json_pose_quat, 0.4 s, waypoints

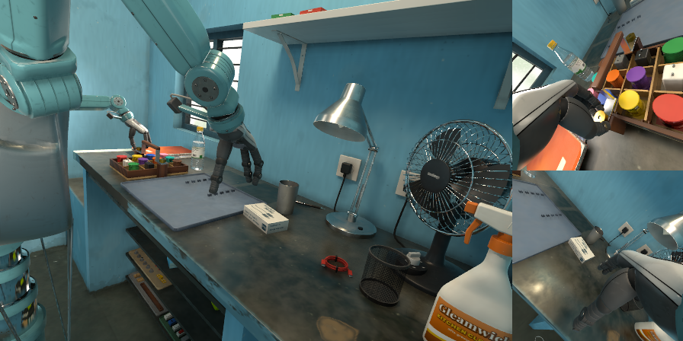R 302 -500 206, 0 0 -100, 100 0 0, 96, tips 15 -12 123, 21 106 124, 4 106 125. L 577 353 84, 0 0 -100, -72 70 0, 21, tips 16 -30 124, 22 -66 125, 4 -67 125. Base. Camera -102 -837 376, 79 56 -25, 60 -79 13
{"right": {"position": [0.302, -0.500, 0.206], "rotation": [0.000, -0.707, -0.707, 0.000], "gripper": 0.096, "thumb": [0.015, -0.012, 0.123], "index": [0.021, 0.106, 0.124], "middle": [0.004, 0.106, 0.125]}, "left": {"position": [0.577, 0.353, 0.084], "rotation": [0.000, 0.390, -0.921, -0.001], "gripper": 0.021, "thumb": [0.016, -0.030, 0.124], "index": [0.022, -0.066, 0.125], "middle": [0.004, -0.067, 0.125]}, "base": [0.000, 0.000, 0.000]}

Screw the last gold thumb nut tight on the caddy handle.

{"left": {"position": [0.577, 0.352, 0.084], "rotation": [0.001, 0.692, -0.722, 0.000], "gripper": 0.023, "thumb": [0.017, -0.029, 0.124], "index": [0.022, -0.067, 0.125]}}
